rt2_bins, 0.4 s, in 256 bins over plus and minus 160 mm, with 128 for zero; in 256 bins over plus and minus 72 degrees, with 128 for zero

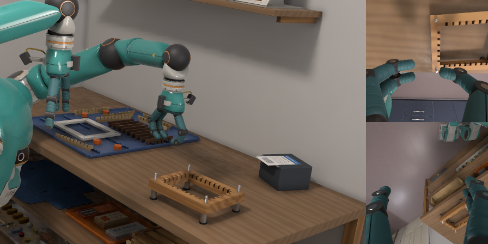R 292 -329 270, 0 0 -100, 0 100 0, 126, tips 0 -75 146, 12 74 147, -12 74 147. L 554 -61 144, -1 0 -100, 62 -78 -1, 38, tips 0 28 130, 12 -27 130, -12 -27 130. Base. Camera 496 -1645 637, 6 96 -26, 99 -3 11

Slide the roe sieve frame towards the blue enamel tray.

0 128 128 128 128 128 128 0 128 128 128 128 128 128 128 128 128 147 124 104 128 128 137 178 128 128 128 128 128 128 128 128 128 128 128 128
